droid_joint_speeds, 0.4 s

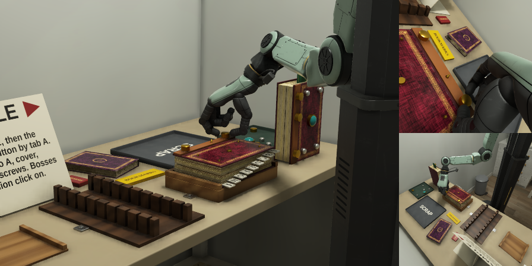R joints -7 7 86 33 -76 -65, 538 171 89, 1 0 -100, 37 93 0, 11, tips 23 35 129, 23 78 131, 8 52 89, -13 48 80. Torso joints 823. Base. Camera -1068 545 535, 95 -18 -26, -18 -98 1

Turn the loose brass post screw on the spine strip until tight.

[-0.02, 0.48, -0.66, 0.12, -0.71, -1.31, 0.90, 0.000, 0.000, 0.000, 0.000, 0.000, 0.000, 0.000, 0.000, 0.000, 0.000, 0.000, 0.000, 0.000, 0.000, 0.000, 0.000]
